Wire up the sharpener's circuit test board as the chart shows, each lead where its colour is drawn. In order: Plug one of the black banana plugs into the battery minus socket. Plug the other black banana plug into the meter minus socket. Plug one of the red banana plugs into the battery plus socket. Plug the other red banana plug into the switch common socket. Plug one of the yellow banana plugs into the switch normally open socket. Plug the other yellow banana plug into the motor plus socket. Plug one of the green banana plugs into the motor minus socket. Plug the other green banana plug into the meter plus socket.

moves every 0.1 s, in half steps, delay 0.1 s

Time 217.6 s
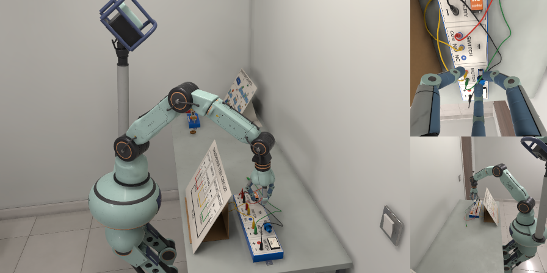C528 R548730549502600499588498452033t500461648i515508647m485508647e474631584

R515502601500520500500t500494500
R512506603502520501500t500494500
R510508602502520501500t500494499
R507512599502520501500t500495499
R507514599502520501500
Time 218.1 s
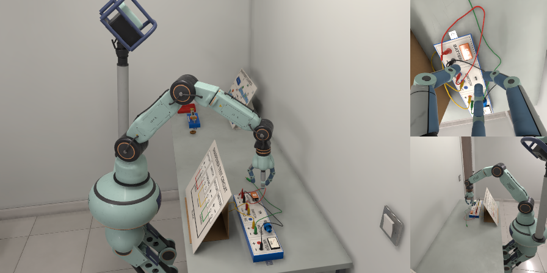C528 R551731575502600499578498438038t500453647i515508647m485508647e474629594

R505518600501520502500
R502522602502520501500t500499500
R499526599502520501500
R495530596502520501500
R491536591500520500500
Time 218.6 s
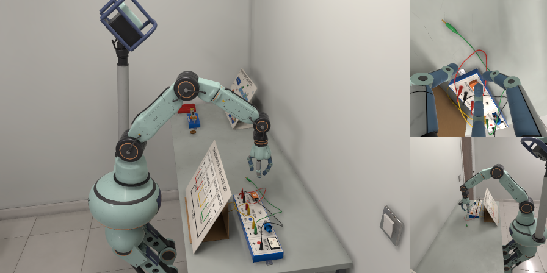C528 R551737605500600499563499423040t500450647i515509647m485508647e476630607

R484542583500520500500
R477546564502520501500
R475546539502516501500
R480546520502510501500
R490540506
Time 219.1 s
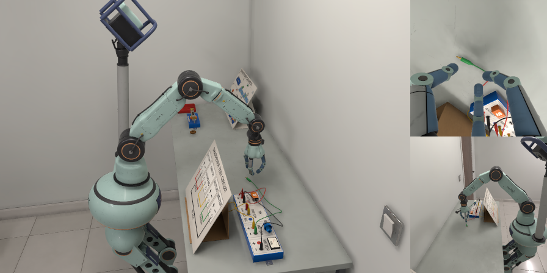C528 R546749622500600499549499413040t500450647i515508647m485508647e478632614

R498524501
R500508500500500500500
hold
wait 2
R500502500
R500506500500498500500
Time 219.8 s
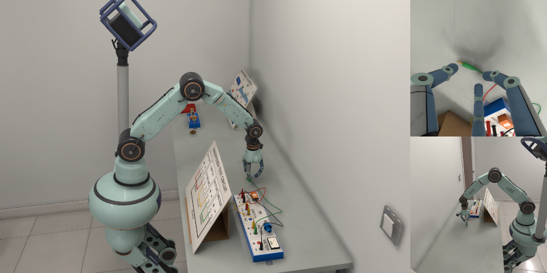C528 R545753622500600500548500412040t500450647i515509647m485508647e480634614

R500510500
R500512500500498500500
R500512500500496500500
R500512500
R500512500501498498500
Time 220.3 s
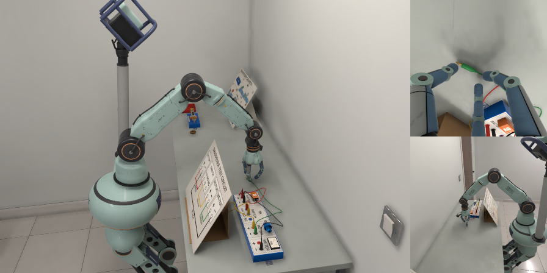C528 R545756622500600500550500414040t500450647i515509647m485508647e481635614

R499512502501498498500
R499510502500498500500
R500510500
R500512500
R500512500
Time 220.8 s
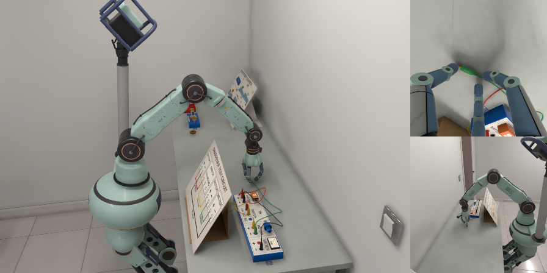C528 R545759622500600500552500414040t500450647i515509647m485508647e482636614

R500508500
R500506500
R500506500
R500506500
R500506500
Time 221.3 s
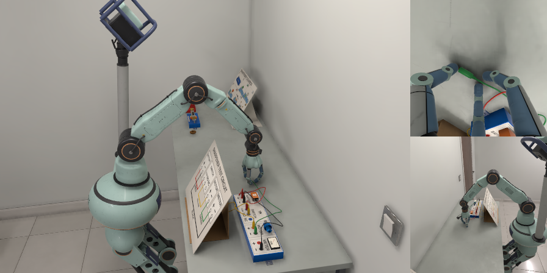C528 R545761622500600500552500414041t500449647i515509647m485508647e483638614

R500506500
R500500500t500501500
hold
hold
hold
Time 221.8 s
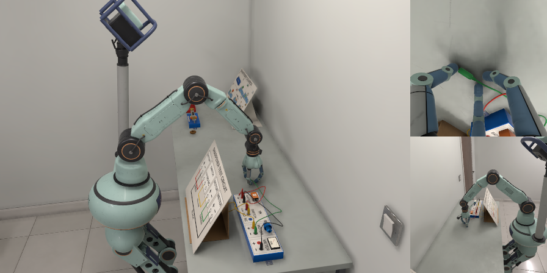C528 R545762623500600500552500414041t500449647i515509647m485508647e483638614

hold
Rt500501501
hold
hold
R501504498
Rt500500499
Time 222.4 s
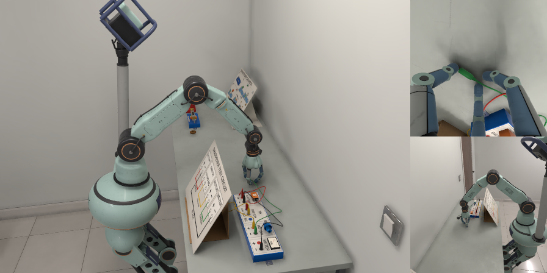C528 R545762622500600500552500414040t500450647i515509647m485508647e483638614

hold
Rt500500498
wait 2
Rt500501500i497499500m503499500
Rt500502502
Rt500503502
